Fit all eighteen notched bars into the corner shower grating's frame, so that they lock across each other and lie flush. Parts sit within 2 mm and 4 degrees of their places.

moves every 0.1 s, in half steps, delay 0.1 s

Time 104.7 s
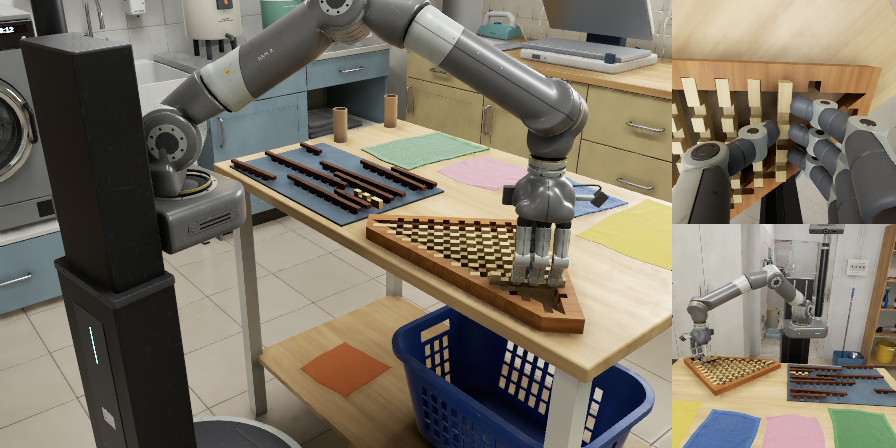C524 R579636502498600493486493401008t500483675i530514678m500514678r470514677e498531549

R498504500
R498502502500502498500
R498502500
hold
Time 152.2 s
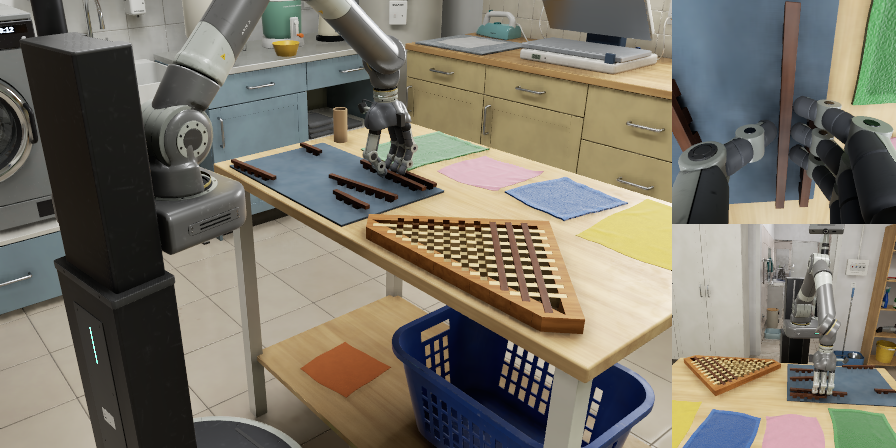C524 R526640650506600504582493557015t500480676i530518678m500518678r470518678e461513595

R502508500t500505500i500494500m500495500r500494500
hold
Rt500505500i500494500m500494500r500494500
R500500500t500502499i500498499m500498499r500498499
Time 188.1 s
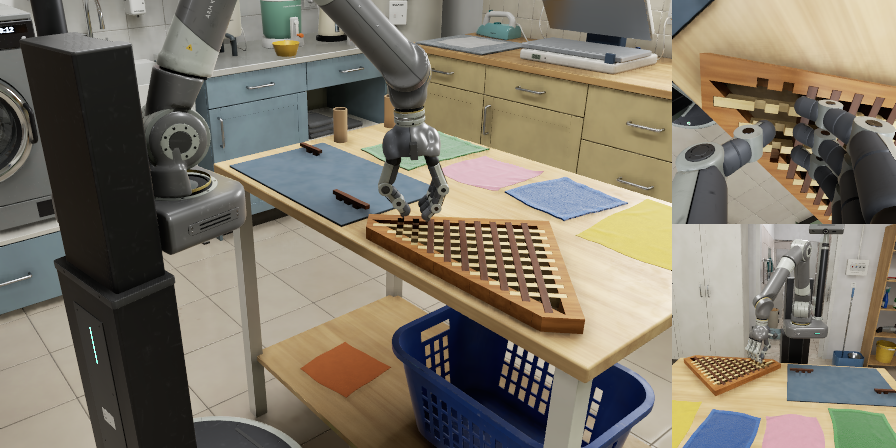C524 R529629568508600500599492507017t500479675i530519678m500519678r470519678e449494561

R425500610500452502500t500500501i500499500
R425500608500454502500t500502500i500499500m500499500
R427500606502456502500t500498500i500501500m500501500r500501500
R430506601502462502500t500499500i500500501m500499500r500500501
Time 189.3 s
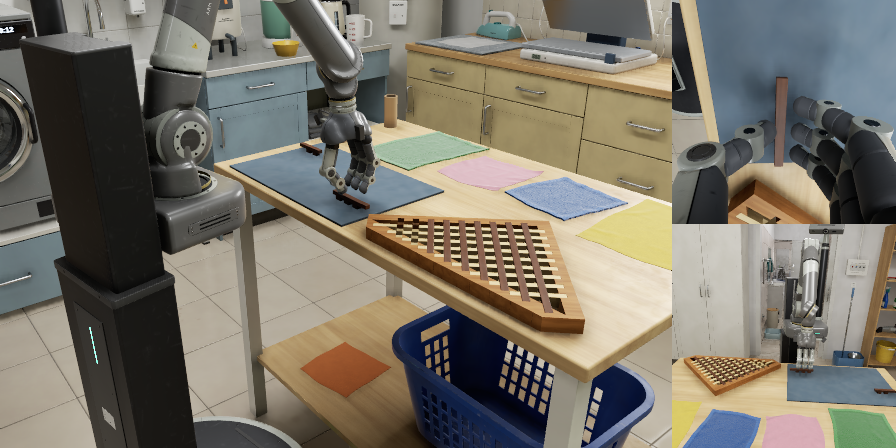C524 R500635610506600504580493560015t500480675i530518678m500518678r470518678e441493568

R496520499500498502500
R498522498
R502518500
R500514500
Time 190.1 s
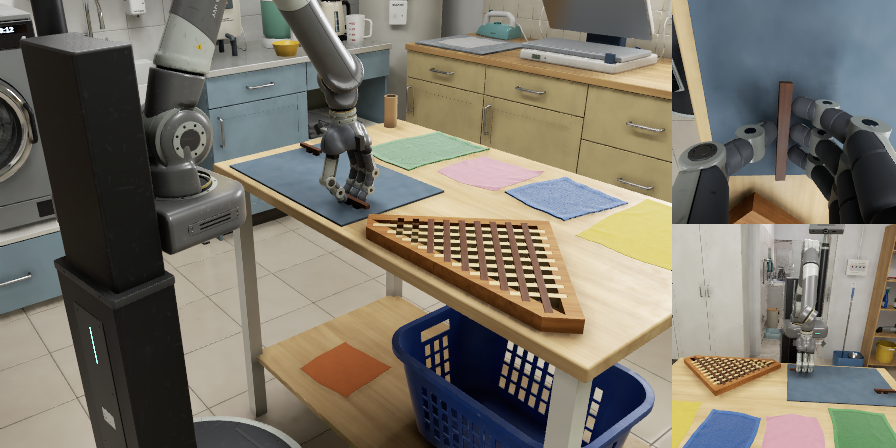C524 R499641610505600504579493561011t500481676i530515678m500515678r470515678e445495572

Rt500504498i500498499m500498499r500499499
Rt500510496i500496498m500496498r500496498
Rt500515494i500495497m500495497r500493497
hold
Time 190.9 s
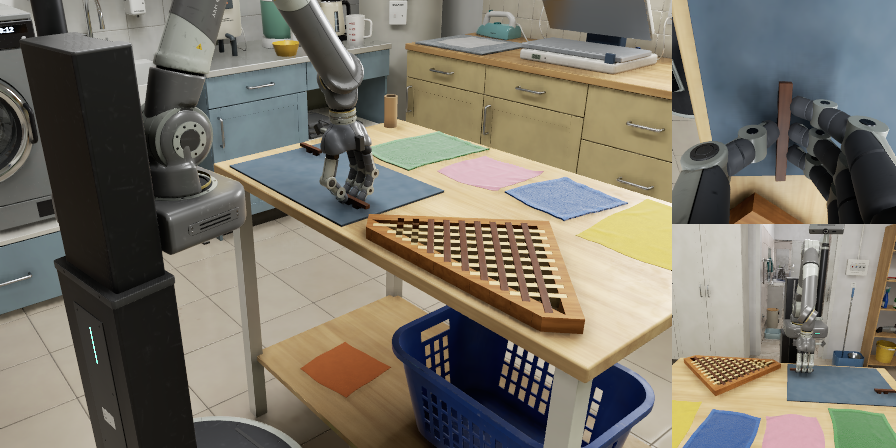C524 R499641610505600504579493561008t500483675i530514678m500514678r470514678e445495572

R500482500
R502466498
R508456489500504500500
R516456474500508500500
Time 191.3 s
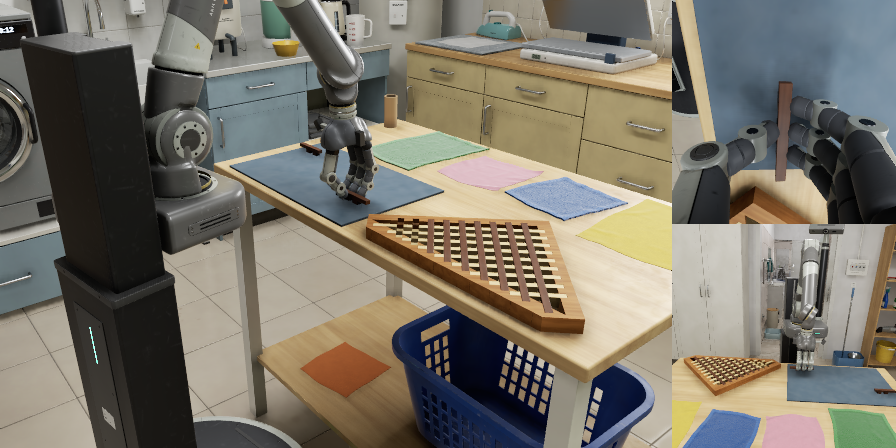C524 R500637610505600504579493560008t500483675i530514678m500514678r470514678e443494569

R536466447500520500500
R554478421500532500500
R567490405500544500500
R572496398500552498500
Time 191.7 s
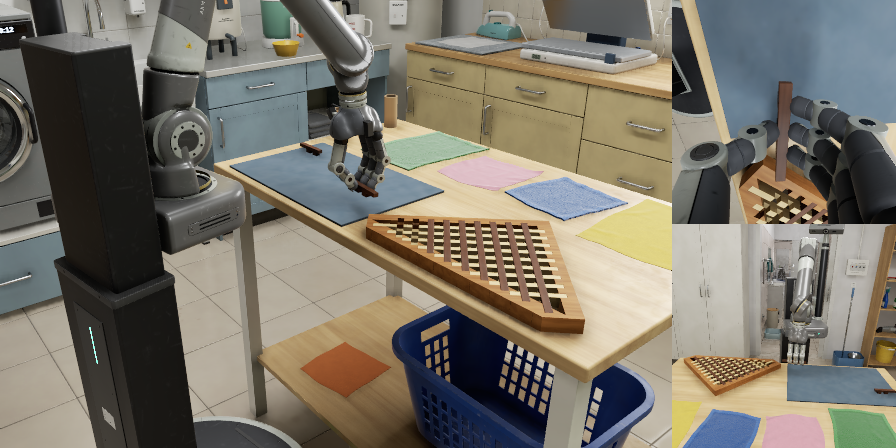C524 R509629596506600504590493544008t500483675i530514678m500514678r470514678e441492562

R573500394500556498500
R573502394498554498500
R569506401498548498500
R560512412498538500500
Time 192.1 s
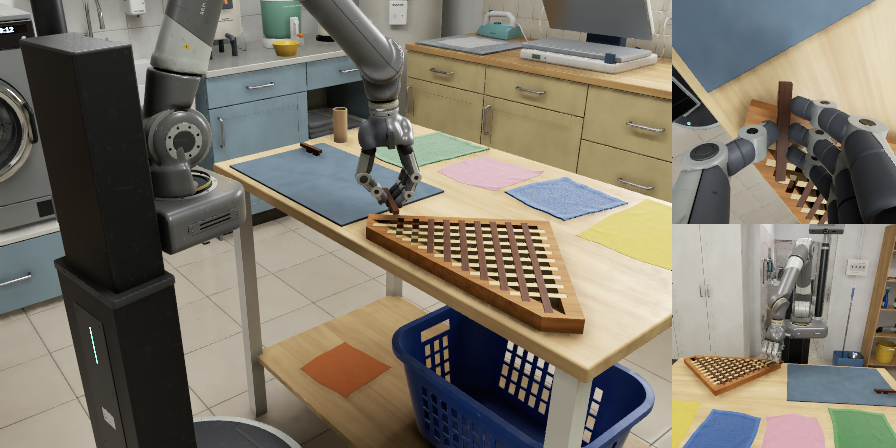C524 R525629573508600501600492504008t500483675i530514678m500514678r470514678e449494561

R542520436498524500500
R526524463498512498500
R512516486
R503504496500502498500
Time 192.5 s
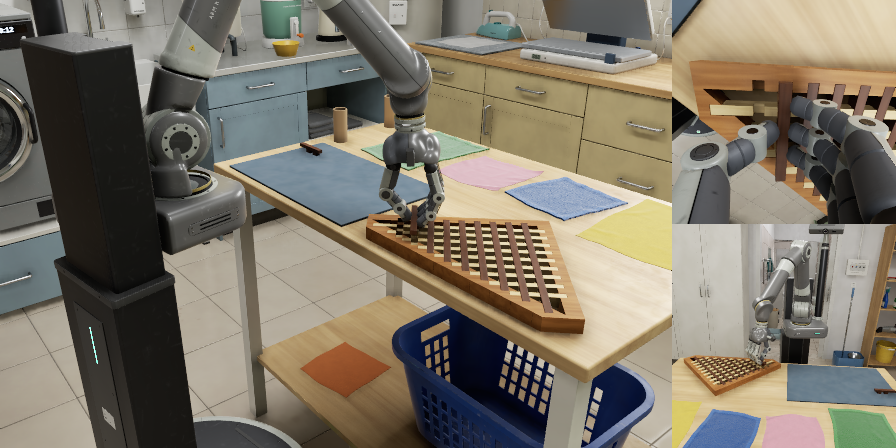C524 R534634560508600499599492487008t500483675i530514678m500514678r470514678e456497562

hold
R498500500
hold
R498504500
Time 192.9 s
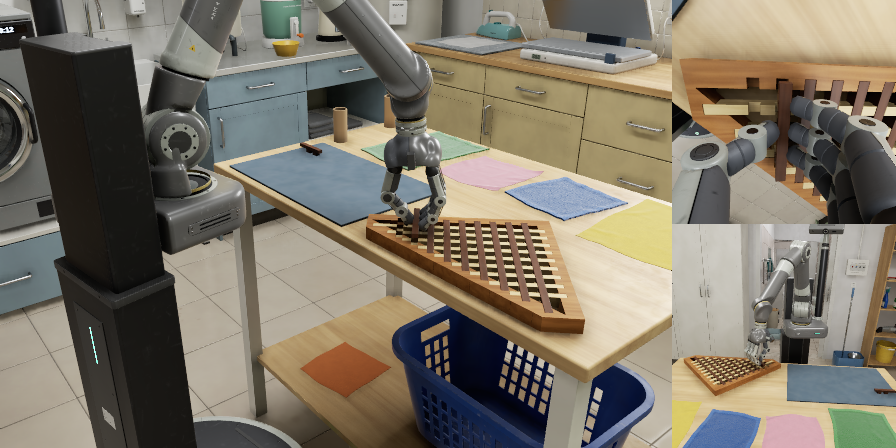C524 R534634560509600499599491487008t500483675i530514678m500514678r470514678e456497562

R498508500498498498500
R498512500
R500512502
R500510500
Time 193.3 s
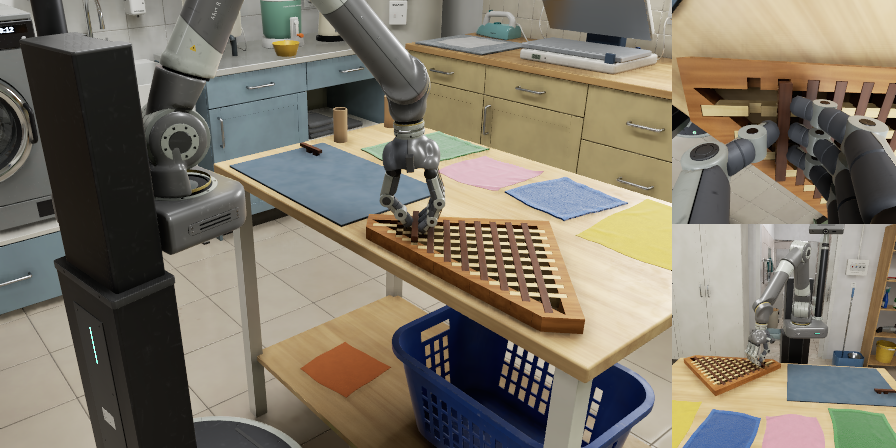C524 R533636560510600498599490488008t500483675i530514678m500514678r470514678e457497562

R500508500
R500508500
R500508500
hold
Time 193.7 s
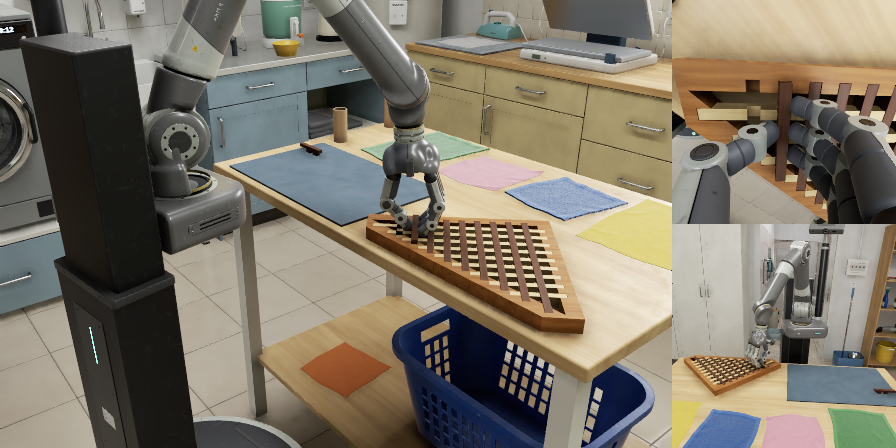C524 R534638560510600498599490487008t500483675i530514678m500514678r470514678e458498563

hold
Rt500509497i500495498m500495498r500494498
Rt500503499i500498499m500498499r500498499
Rt500499500i500501500m500501500r500501500
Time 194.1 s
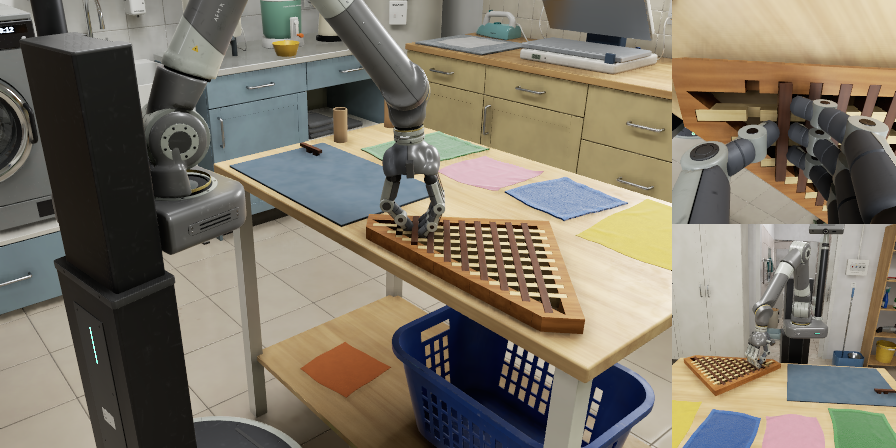C524 R534638560510600498599490488008t500483675i530514678m500514678r470514678e458498563

Rt500498500i500502500m500502500r500502500
Rt500496500i500503500m500503500r500503500
Ri500503500m500503500r500503500
hold
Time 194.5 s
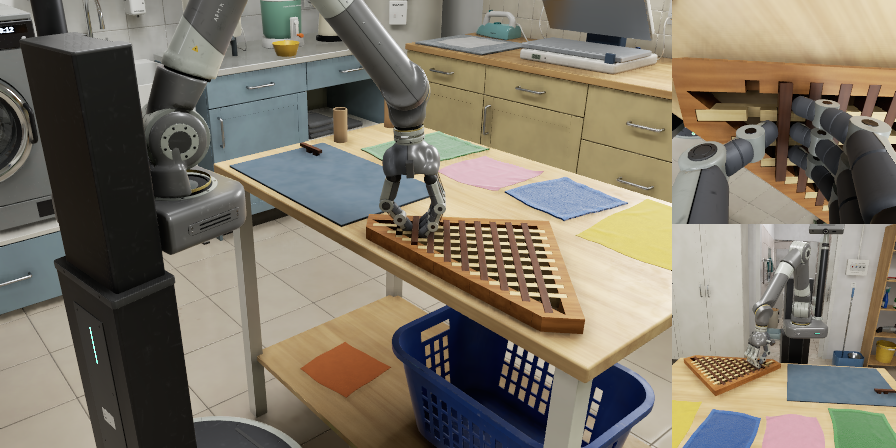C524 R534638560510600498599490487013t500481675i530517678m500517678r470517678e458498563

Rt500497500i500502500
Rt500497500i500502500m500502500
R500500500i500502500r500502500
R500496500m500502500
R500484500i500502500
R500472500t500500501i500502500m500502500r500501500
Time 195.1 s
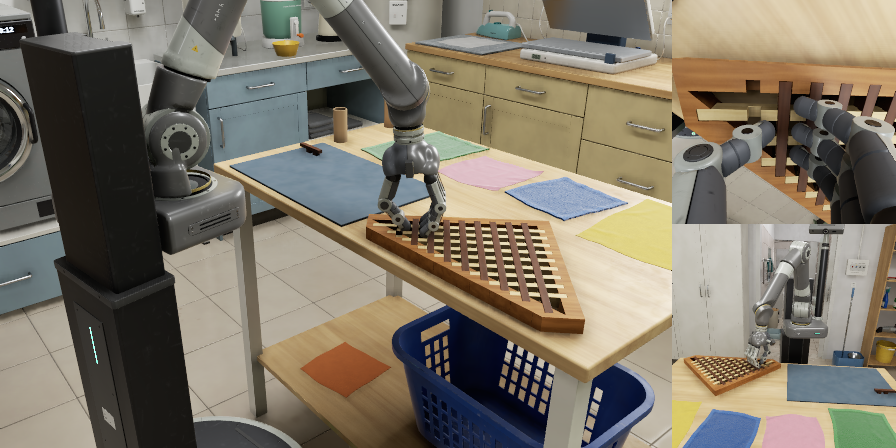C524 R533637560510600498599490487018t500478675i530519678m500519678r470519678e457497562

R500466500r500501500
R500466500
R500480500
hold
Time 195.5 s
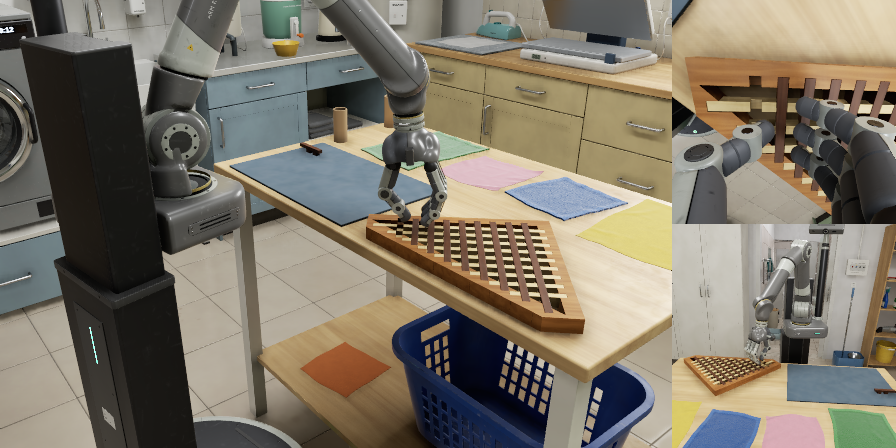C524 R533630560510599499599490488020t500478675i530521678m500521678r470520678e453495561

hold
Rt500499500i500501501r500501501
Rt500490504i500515505m500510503r500515504
Rt500470508i500551505m500532507r500548505
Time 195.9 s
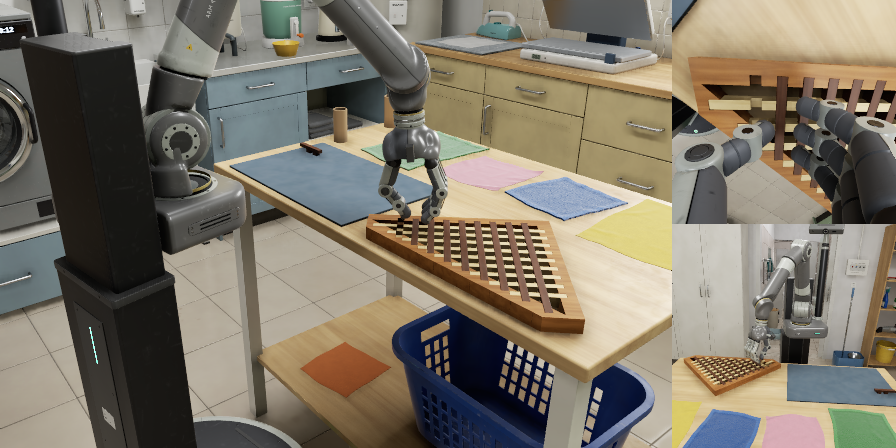C524 R533630560510600498599490488020t500478676i530521678m500521678r470520678e453496561

Rt500444504i500582492m500550504r500579494
Rt500439497i500583478m500559497r500585478
Rt500457494i500549480m500543493r500560474
Ri500522486m500524494r500530481
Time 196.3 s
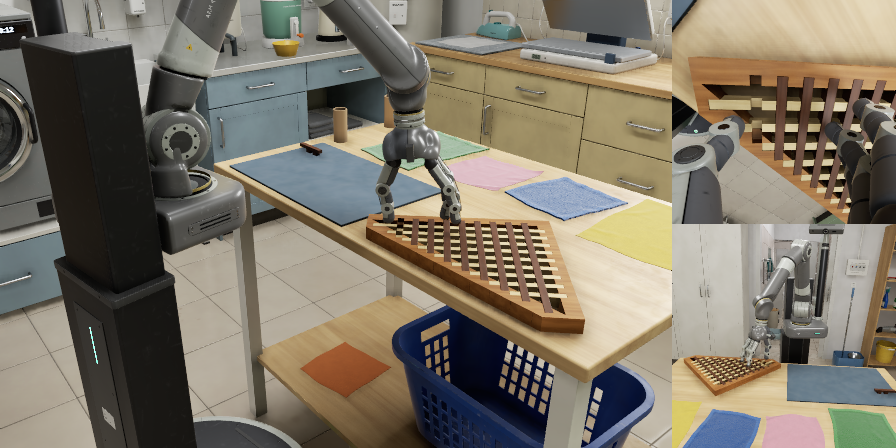C524 R533630560510600498599490488128t500425681i530606671m500576682r470604672e453496561

Rt500488496i500513490r500513490
Rt500492497i500511491
R499498504500502500500t500500498i500507494m500496500
R490496523500508500500t500510499m500488500
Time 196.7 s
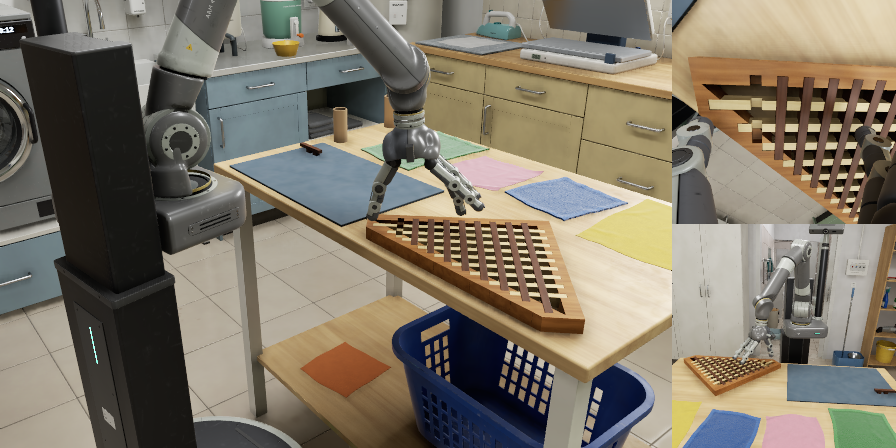C524 R533630560510600498599490487152t500408676i530623658m500590678r470625657e453496561

R481494546500514500500t500511500m500488500
R470496576500526500500t500511500m500489500
R461498599500538500500t500508500m500489500
R455500613500546500500t500507500m500489500
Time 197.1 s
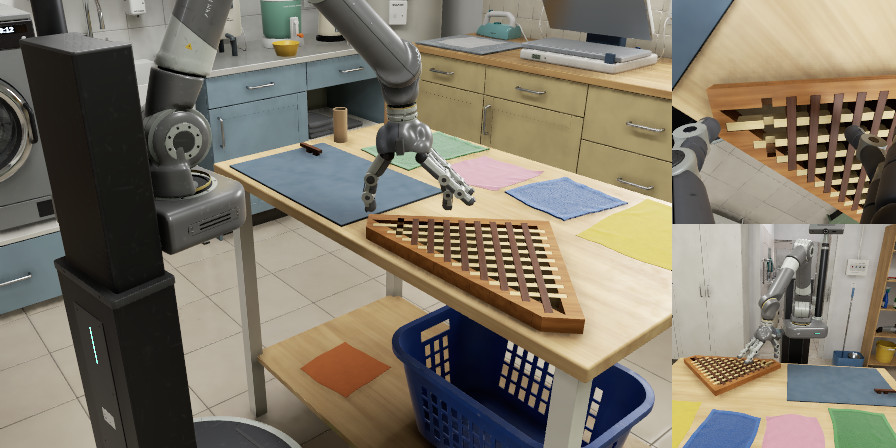C524 R528629573509600497595490471132t500421676i530620661m500576678r470625657e448495566

R452500620502552500500t500506500m500489500
R452500620502556502500t500506500m500489500
R454500620502560502500t500507500m500489500
R453500622502564500500t500508499m500489500
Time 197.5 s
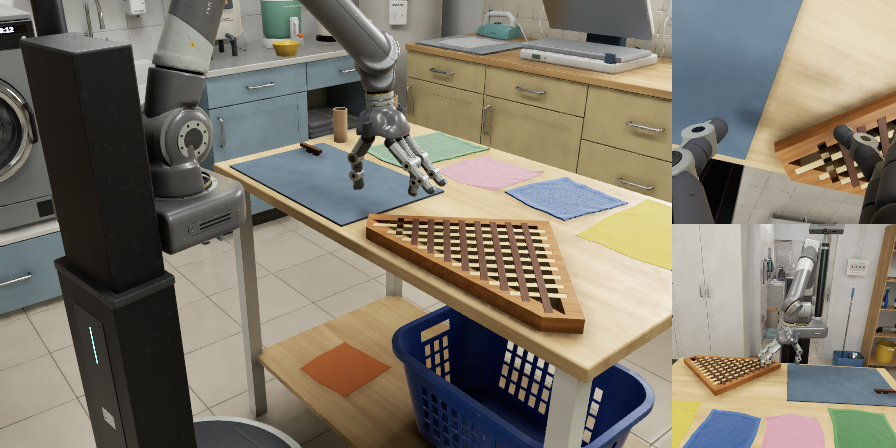C524 R519629596508600494579491440114t500427677i530620661m500564678r470625657e444495574

R451500622502566500500t500508499m500489500
R452500620502568502500t500509499m500488500
R452500620502570502500t500509500m500488500
R454502620502568500500t500509500m500488500
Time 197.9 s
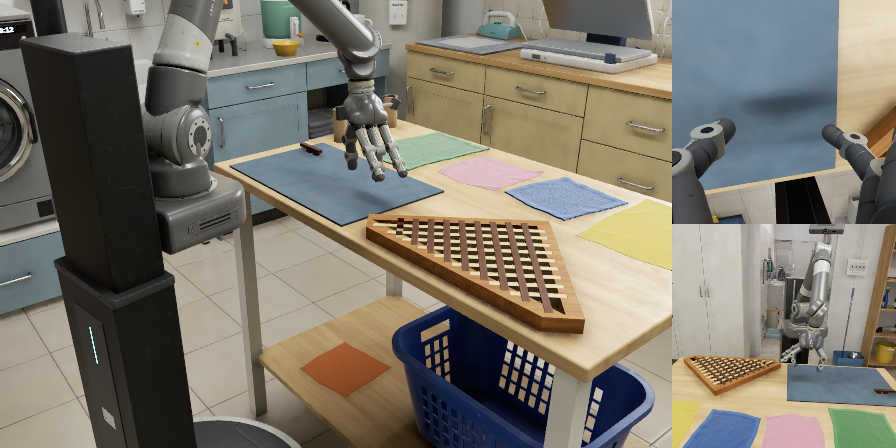C524 R507629626503600492533491406089t500437676i530620661m500549678r470625657e438501591

R452502620502568500500t500510500m500488500
R454500620502568500500t500509500m500488500
R454500620502564500500t500509500m500487500
R452500618502562500500t500512500m500487500
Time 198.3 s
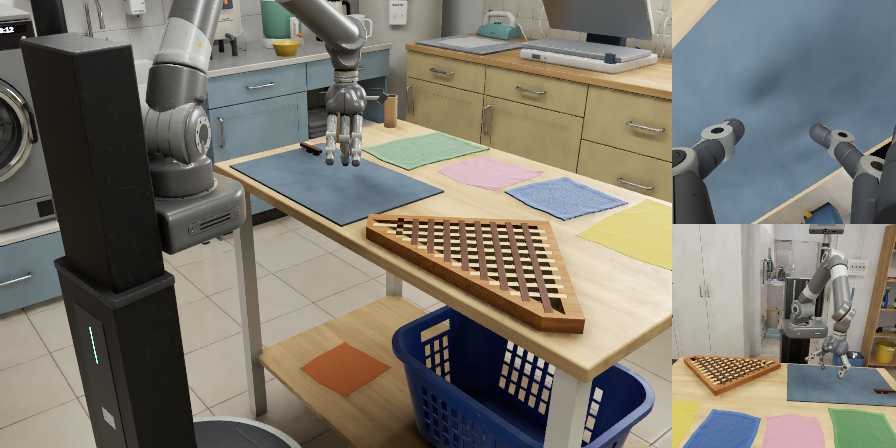C524 R496629654498600492480491402065t500447676i530620661m500535678r470625657e432510607

R452500618502560498500t500512500m500487500
R454500620502556498500t500512500m500489500
R454502618502552500500t500512500m500494500
R457508611504544501500t500512500m500496500
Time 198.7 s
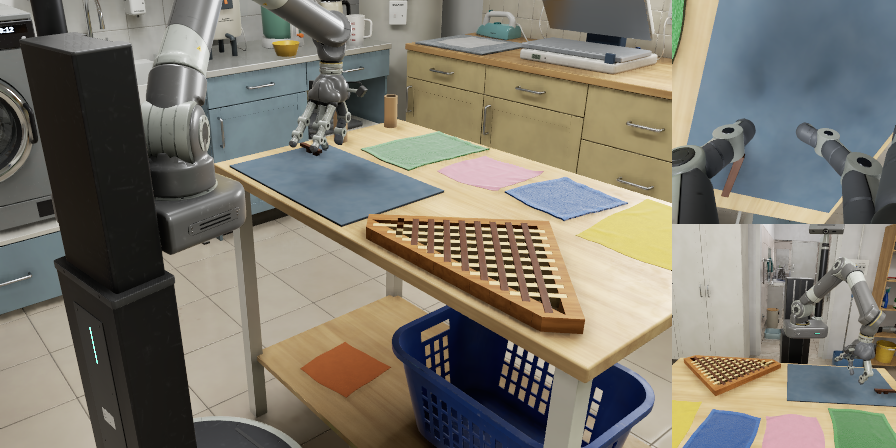C524 R485629681496600493439492421038t500460676i530620661m500521679r470625657e426522620

R461516597504536499500t500512500
R474526567502524498500t500513500e484554540
R486532538502512500500t500509500e483544530
R496520516t500503499i500503497m500494498r500499501e489524517
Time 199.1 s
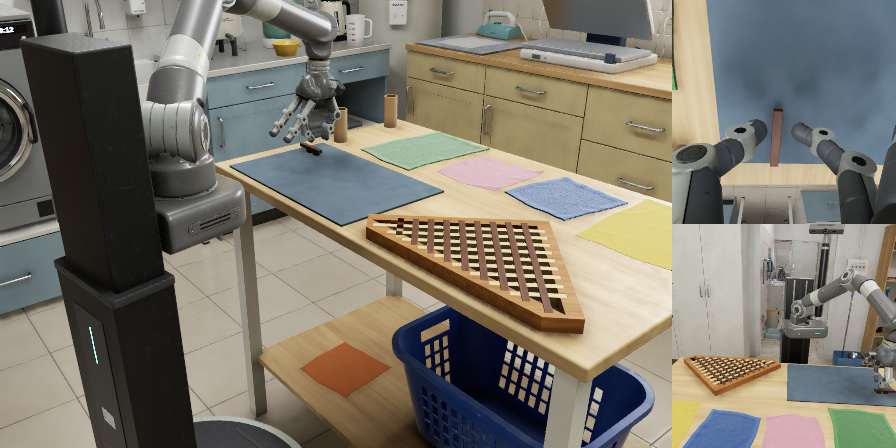C524 R477634699495600495422492438022t500473676i530620661m500518678r470625657e423534630

R502506502t500503500i500504496m500500499r500499500e495504503
Rt500503499m500497498e500496498
Rt500507498i500502498m500493497r500497502
Rt500509497i500497502m500487495r500496504
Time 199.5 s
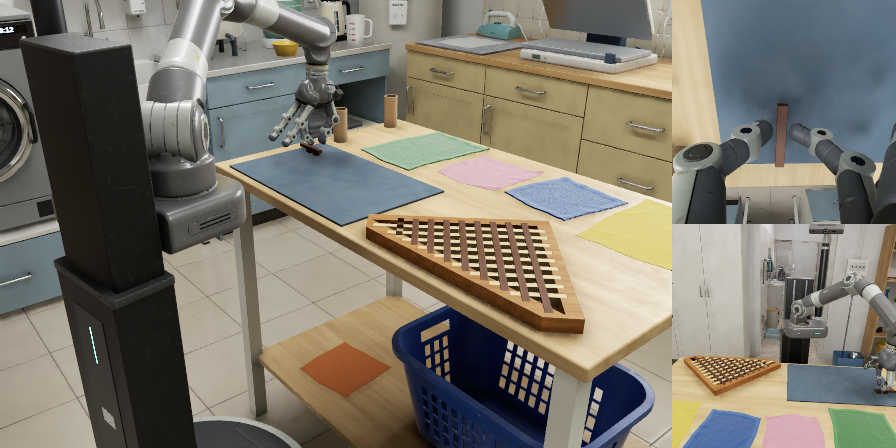C524 R477635700494600496421493439016t500477676i530620662m500516677r470621660e422535630

R500508500i500494505m500490496r500494505
R500518500t500499501i500508493m500508503r500509492e493514507
R500522498i500512489r500506495e488518510
R500520500i500511491r500508493e489514508
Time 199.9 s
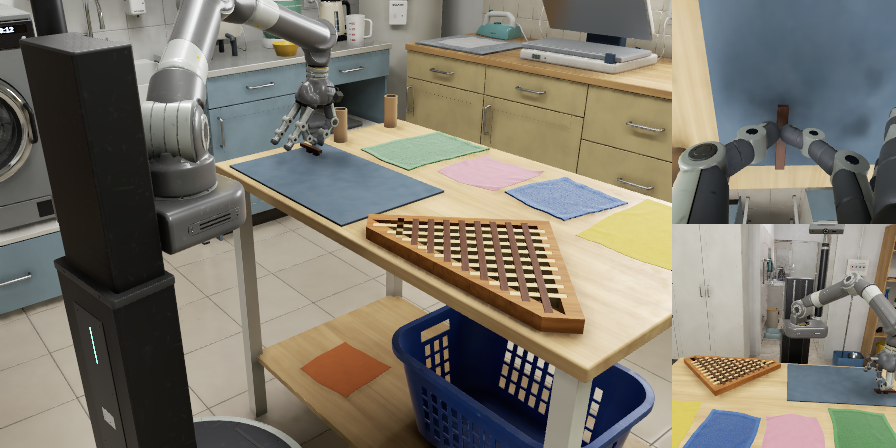C524 R477638700494600496421493439004t500483674i530617664m500510675r470619662e421537631

R502514498i500505496e495510505
R500512498t500502501i500504496m500497501
Rt500503501
R500500500m500495500
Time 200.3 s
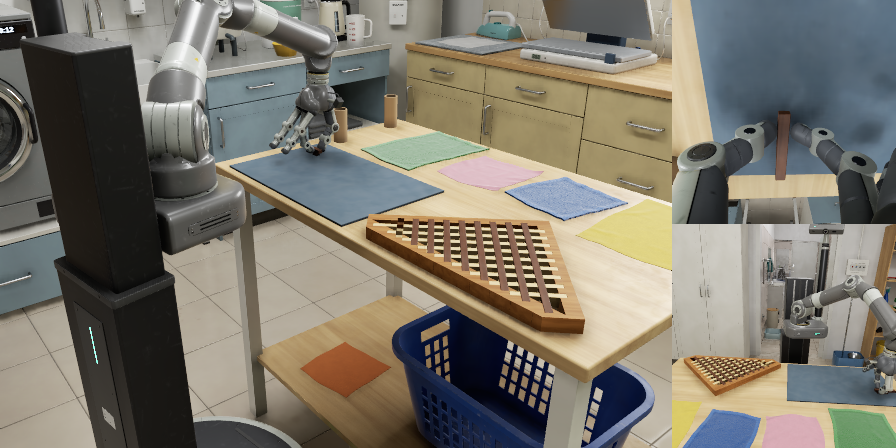C524 R477641700494600496421493439013t500480675i530623659m500517678r470623659e421539632

Rt500501500m500498499
Rt500505498i500497502m500490496r500500499
R500500500t500510495i500494505m500483492r500496503
Rt500514494i500492506m500478490r500493506
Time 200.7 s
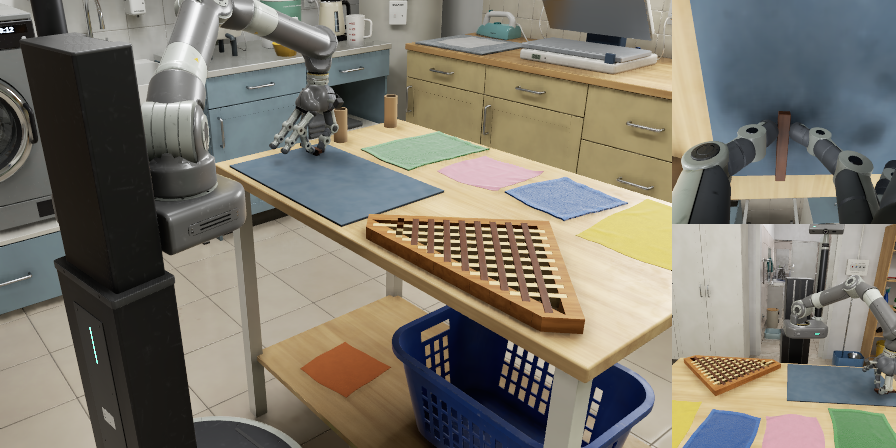C524 R477641700494600496421493439009t500482676i530623658m500514678r470621660e421539632

Ri500492506r500493506
Ri500492506r500494504
Ri500492505r500495503
Ri500492505r500496503
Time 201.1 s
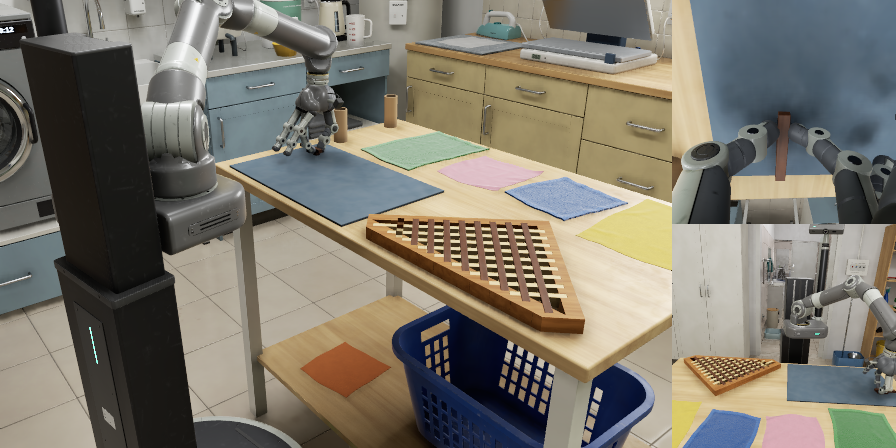C524 R477641700494600496421493439007t500483675i530615664m500513678r470612667e421539632

R500496500i500492505r500493504
R500482500
R500468498i500494504r500497502
R504458488500498500500i500493504r500496502
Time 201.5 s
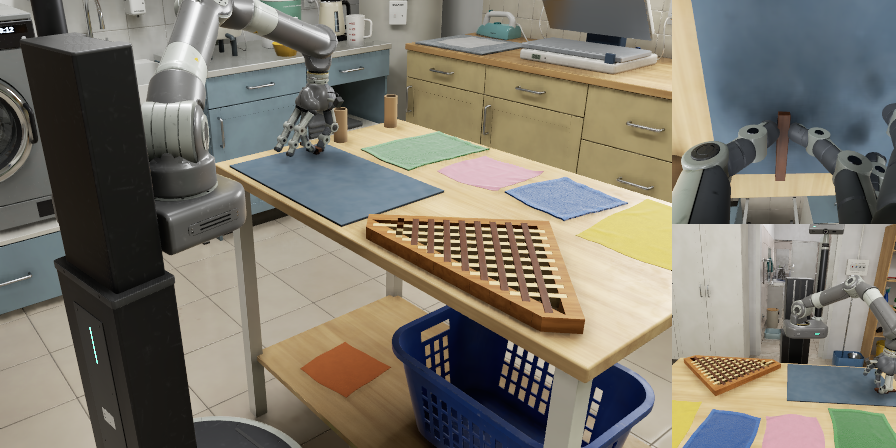C524 R477638700494600496421493439007t500483675i530605670m500513678r470604672e420537631

R510456475500494500500
R520464448500482500500i500493504r500498501
R530476420500468500500t500514494i500494503r500498501
R540488397498458502500
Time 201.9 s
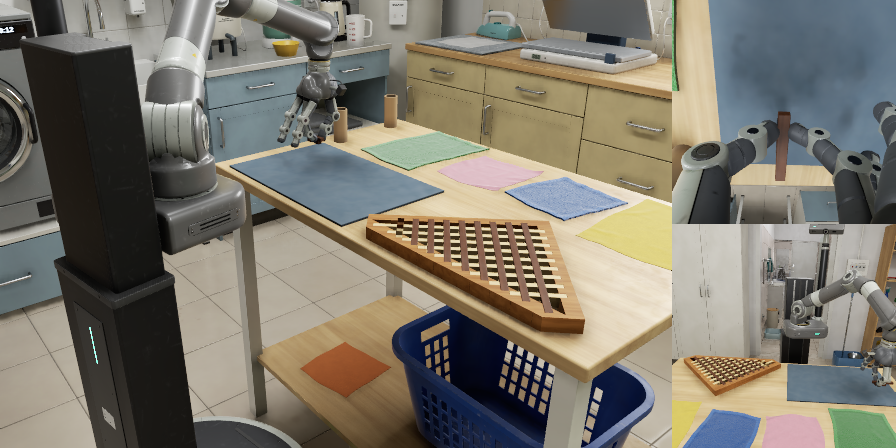C524 R480630692495600496428494431007t500483675i530598675m500513678r470601674e420527625

R543494387498450502500
R544498383498442500500
R544500383498438500500
R544500383498434500500
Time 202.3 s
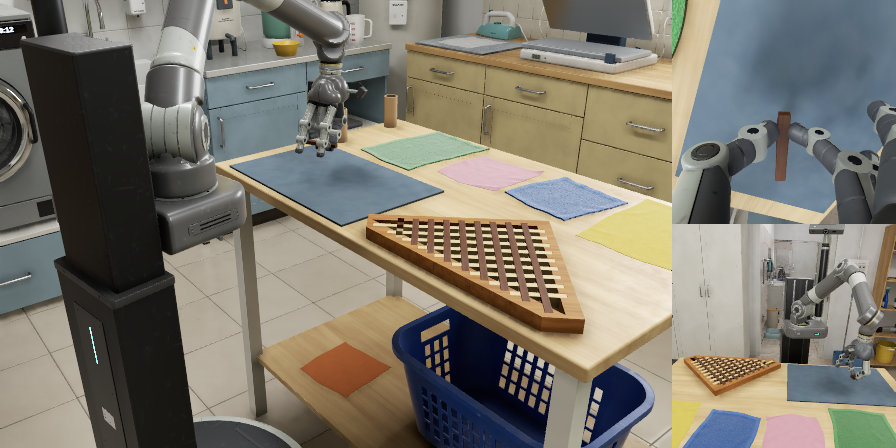C524 R490629667497600494462493408007t500483675i530595676m500513678r470600674e425514612

R544500383498432500500
R544498381498432500500
R544498381498430500500
R544498383498428500500
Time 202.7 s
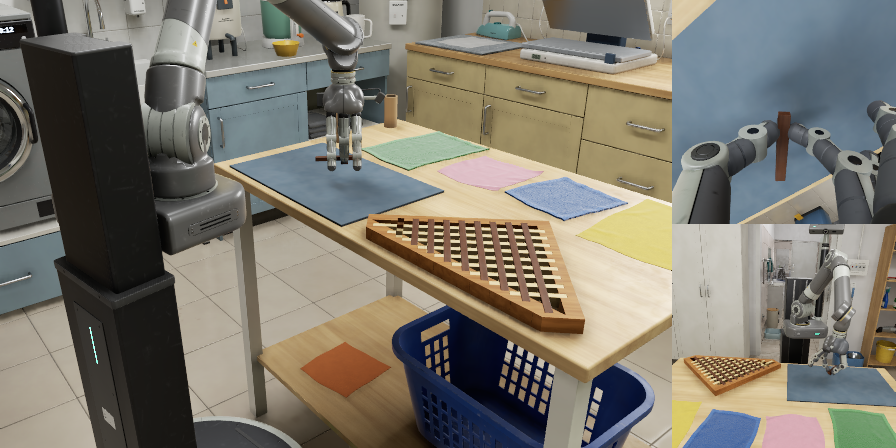C524 R500629640501600493514493401007t500483675i530595676m500513678r470600674e432503597

R544500383498428500500
R544500383498430500500
R544500383498432500500
R544498383498434500500
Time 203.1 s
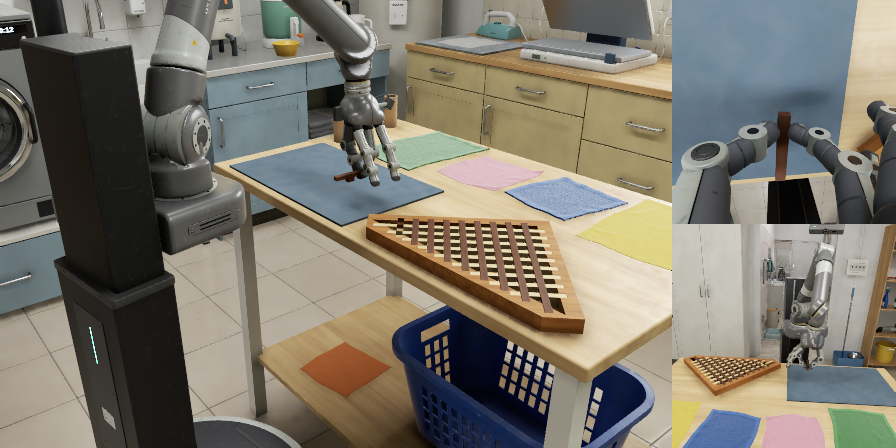C524 R508629618505600494559493419007t500483675i530595676m500513678r470600674e437498586

R544498383498438500500
R544500383498442500500
R544502385498446498500
R540506393498454498500
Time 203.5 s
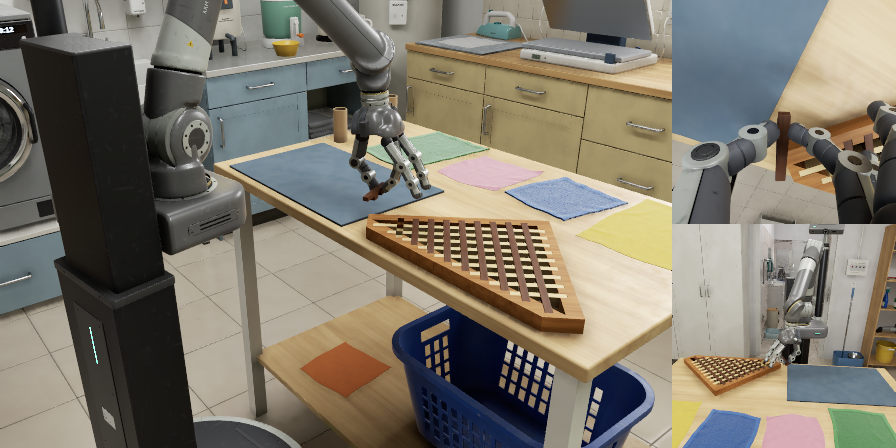C524 R520629588507600497592492462007t500483675i530595676m500514678r470600675e444495570

R534510406498462500500
R524518435498474500500
R514524462500486500500
R505516482
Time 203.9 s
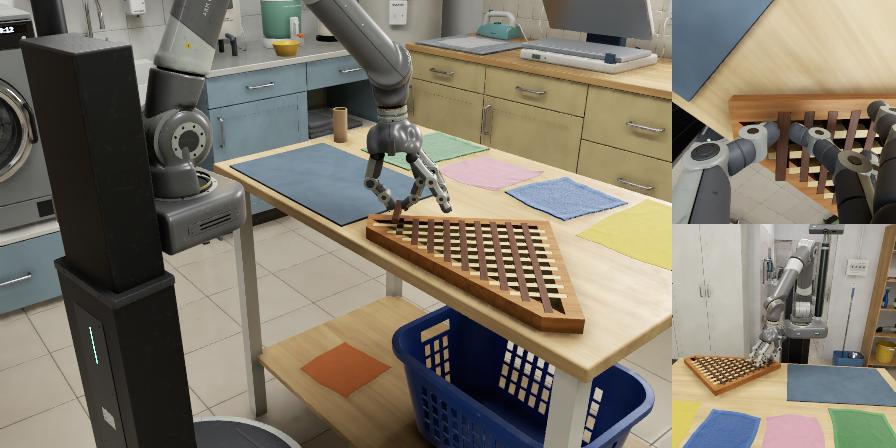C524 R526632570508600499599492486007t500483675i530595676m500514678r470600675e450496566

hold
hold
hold
R500506502498500500500
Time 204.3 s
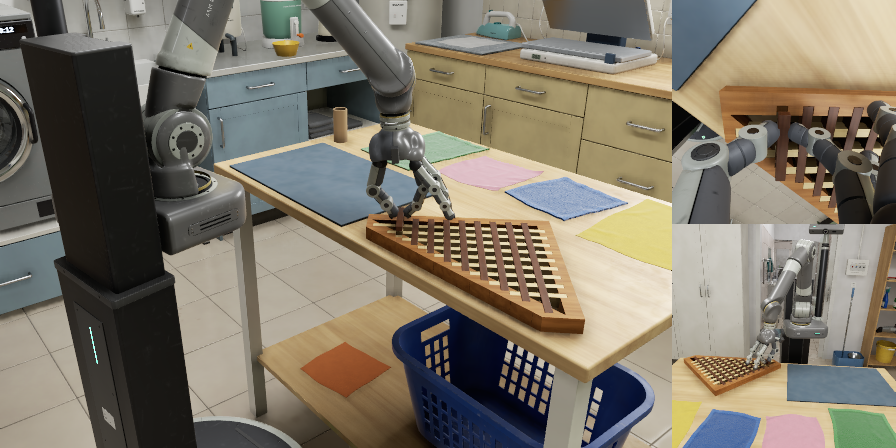C524 R527634569508600499599492487007t500483675i530595676m500514678r470600675e450496566

R500510502498498502500
R500512502
R500512500
R500510500
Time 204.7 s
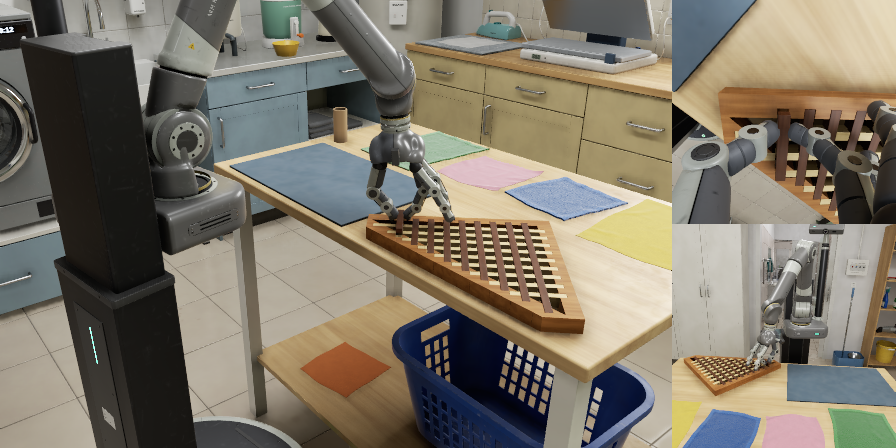C524 R527636569508600498599492488007t500483675i530595676m500514678r470600674e452497568

R500508500
R500506500
R500506500
hold
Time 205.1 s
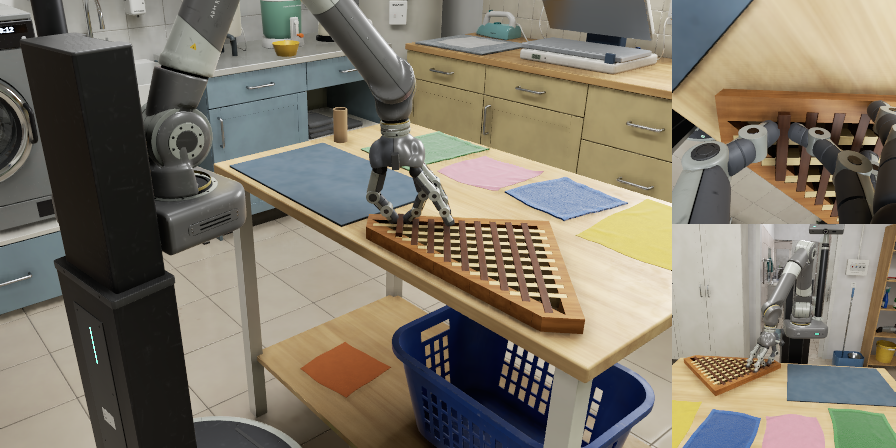C524 R527638569508600498599492488007t500483675i530595676m500514678r470600675e453497568

hold
Rt500510496m500484493r500499500
Rt500503499m500494498
Rt500499500m500501500r500501500
Rt500498500m500502500r500501500
